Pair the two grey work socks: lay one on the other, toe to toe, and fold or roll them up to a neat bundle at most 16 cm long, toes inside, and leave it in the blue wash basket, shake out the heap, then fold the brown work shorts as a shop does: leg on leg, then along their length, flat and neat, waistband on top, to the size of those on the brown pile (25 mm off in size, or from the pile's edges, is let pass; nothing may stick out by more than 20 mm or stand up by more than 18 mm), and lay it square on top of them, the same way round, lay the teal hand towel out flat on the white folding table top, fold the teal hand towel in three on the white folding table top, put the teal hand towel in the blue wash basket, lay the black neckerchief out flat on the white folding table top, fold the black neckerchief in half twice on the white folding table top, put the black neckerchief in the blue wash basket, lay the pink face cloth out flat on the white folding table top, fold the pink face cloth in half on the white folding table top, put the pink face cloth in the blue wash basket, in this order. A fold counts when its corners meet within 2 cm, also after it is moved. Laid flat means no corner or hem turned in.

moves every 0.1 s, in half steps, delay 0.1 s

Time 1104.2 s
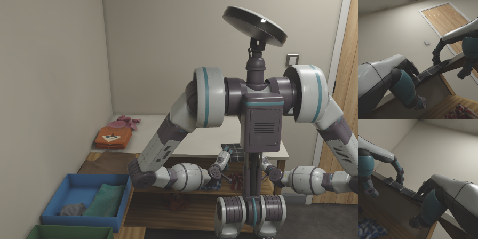C524 R605762678474557578482418554077t521510654i530607655m506607655e697707547 L571762681536557574475582448077t521490653i530393655m506392654e453712573

R500502502m500498500
Ri500497499 Lm501505500
L500502504i499502499
R500504504m500498499 L501504506
Ri499498500 L501504508m500505500
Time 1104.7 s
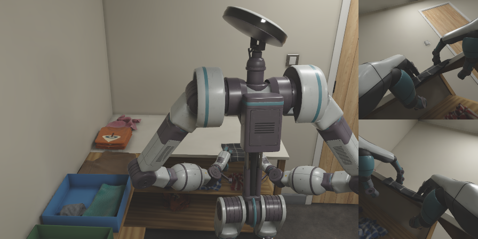C524 R605762679474557578482418554076t521510654i530606654m506606655e697707547 L571762681536557574475582449075t521490653i529395654m506394654e453712573

R502504504m500498499 L501504508i500501500
R501504506m500498500 L499504508
L499504508
Ri500497501 L499504510
R502504504 L501502510
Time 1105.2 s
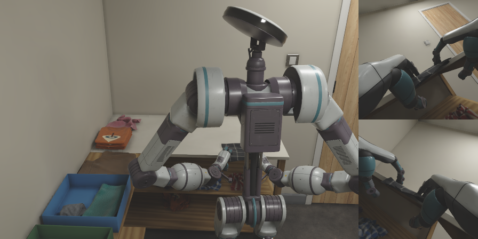C524 R605762679474557578482418554076t521510654i530606654m506606654e697707548 L572762683536557574475582449075t521490653i529395654m506394654e453712574

R501504506m500497501 L501504510m499504500
L499504508
R499504506 L499504510i501500501
L499504510
hold
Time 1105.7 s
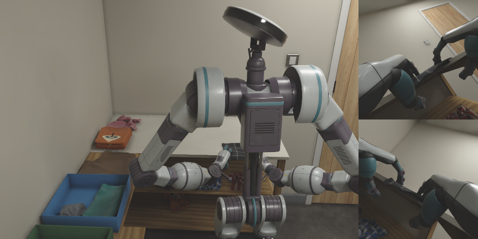C524 R605761680474556578482417554075t521510654i530605655m506606655e696707548 L572762684536557574475582449075t521490653i530395655m505395654e454712575

hold
hold
Li500500499
Ri500498500m500498499 Lm500503500
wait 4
Lm501503500
hold
hold
R502504502
hold
Rm499499501
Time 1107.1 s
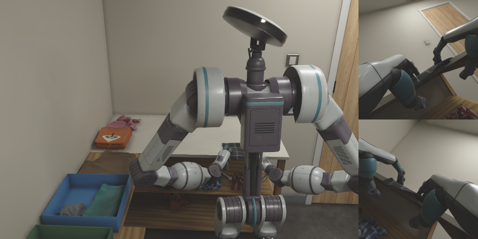C524 R606761680474557578482418554075t521510654i530606655m506606655e697707548 L572762684536557574475582449076t521490653i530394654m506394654e454712575

Lm499502500
hold
hold
Rm500498500
Rm501498500
Li499500501m500503501
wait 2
Rm500498499
Ri500498499 Li500501499
hold
Lm500503499
hold
Ri500498501
Li501500500
hold
Lm501504500
L500500500500500500500t500499500i500502501m501503500
